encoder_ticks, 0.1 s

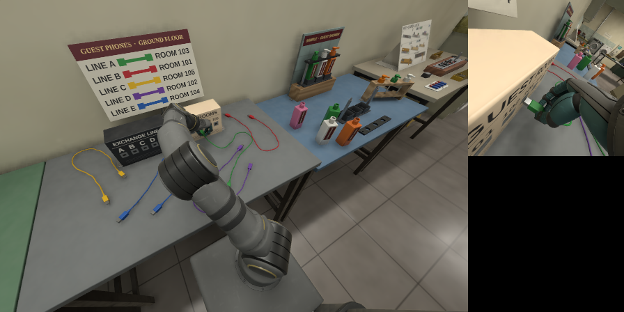R joints -40 38 -48 85 -13 53 105, 582 -48 67, 30 0 -96, 1 -100 0, 8, tips 12 27 104, 18 49 104, 3 46 104. Torso joints 450. Base. Camera 8 121 579, 57 -32 -75, -49 -87 0
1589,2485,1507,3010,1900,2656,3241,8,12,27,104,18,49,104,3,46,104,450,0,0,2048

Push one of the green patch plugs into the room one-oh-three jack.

1584,2481,1505,3017,1897,2655,3243,0,14,38,101,17,43,102,4,42,102,450,0,0,2048
